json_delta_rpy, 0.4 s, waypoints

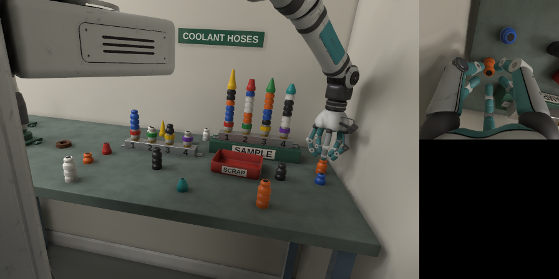R 746 -172 933, 0 0 -100, 5 100 0, 40, tips 0 -28 147, 27 -8 147, 17 23 147, -17 22 147, -27 -9 147. Base. Camera -85 -428 1231, 68 65 -33, 70 -71 6

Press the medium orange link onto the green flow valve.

{"arm": {"position": {"x": 0.9, "y": 0.3, "z": -25.1}, "grip": 0.17, "thumb": {"thumb_x": 0.0, "thumb_y": 6.8, "thumb_z": 0.0}, "index": {"index_x": -6.0, "index_y": 1.8, "index_z": 0.1}, "middle": {"middle_x": -4.9, "middle_y": -6.2, "middle_z": 0.1}, "ring": {"ring_x": 4.2, "ring_y": -5.5, "ring_z": 0.1}, "little": {"little_x": 7.2, "little_y": 2.4, "little_z": 0.1}}, "base": {"forward": 0.1, "left": 0.0, "turn_left": 0.0}}
